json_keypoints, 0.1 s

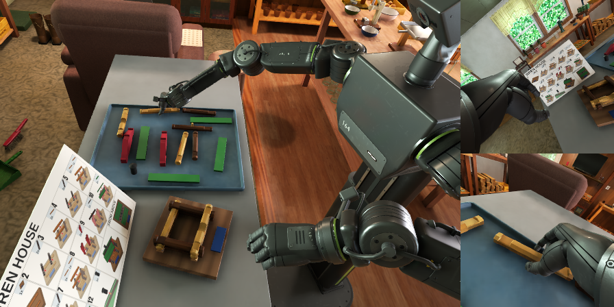R 557 -617 28, 33 -14 -93, -11 -99 11, 16, tips 13 20 105, 12 59 105, 5 37 62, -9 34 55, -18 33 50. L 507 220 375, 19 -21 -96, -91 32 -25, 18, tips 13 -18 104, 13 -61 105, 5 -37 62, -8 -34 56, -18 -33 50. Base. Camera 689 413 861, -30 -63 -72, -94 32 11
{"right": {"points": [517.9, -600.1, 139.8, 559.4, -599.5, 25.8, 555.4, -634.6, 29.7], "thumb": [13.1, 19.9, 104.9], "index": [12.4, 59.3, 105.5], "middle": [5.4, 36.8, 62.3], "ring": [-8.5, 33.6, 55.4], "little": [-18.1, 33.0, 49.9]}, "left": {"points": [483.6, 246.0, 490.1, 489.2, 226.4, 370.3, 524.0, 214.4, 380.0], "thumb": [12.6, -18.0, 104.4], "index": [12.8, -60.7, 105.3], "middle": [5.4, -36.6, 62.1], "ring": [-8.2, -34.0, 55.8], "little": [-17.8, -32.7, 50.0]}, "base": [0.0, 0.0, 0.000]}

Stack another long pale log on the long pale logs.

{"right": {"points": [517.6, -607.9, 135.8, 560.2, -597.6, 22.7, 556.1, -633.1, 23.6], "thumb": [13.0, 19.8, 104.9], "index": [12.2, 58.9, 105.4], "middle": [5.4, 36.9, 62.4], "ring": [-8.4, 34.1, 55.1], "little": [-17.5, 33.5, 49.3]}, "left": {"points": [483.8, 245.9, 490.2, 489.3, 226.2, 370.5, 523.9, 214.3, 380.0], "thumb": [12.8, -18.5, 104.3], "index": [12.1, -60.8, 105.4], "middle": [5.3, -36.6, 61.7], "ring": [-8.2, -34.1, 55.9], "little": [-18.1, -32.7, 50.4]}, "base": [-0.2, -0.2, 0.000]}
